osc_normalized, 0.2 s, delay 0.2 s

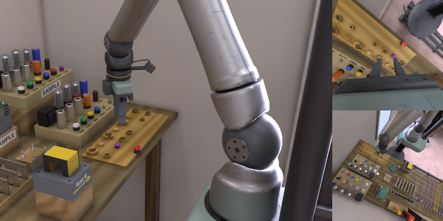R 447 -226 100, 1 -1 -100, -67 74 -1, 34. Camera -54 745 660, 31 -84 -44, -93 -36 3

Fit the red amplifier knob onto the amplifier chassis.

[-0.101, 0.039, -0.123, -0.002, -0.004, -0.026, 0.37]
